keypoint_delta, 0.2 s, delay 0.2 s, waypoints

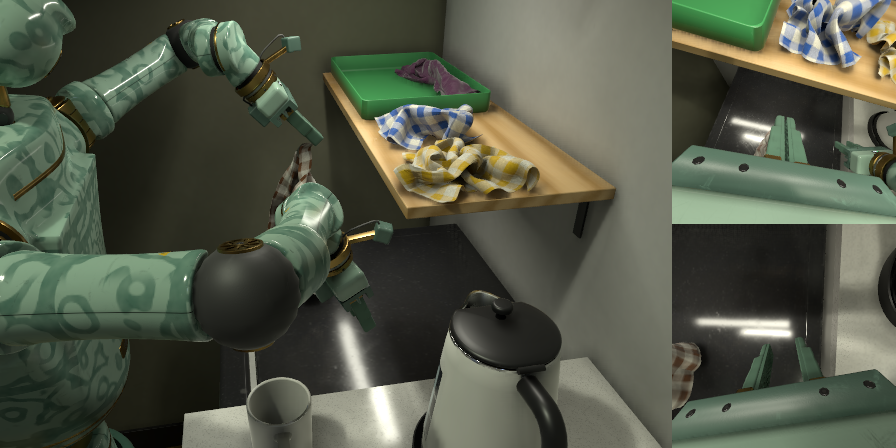R 32 552 703, 35 92 15, 41 0 -91, 32. L -42 339 925, 66 74 14, 21 0 -98, 2. Base. Camera 679, -1 48 87, 100 1 0

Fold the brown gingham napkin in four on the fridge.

R499500500 L500497501500501500500501500 B500500500
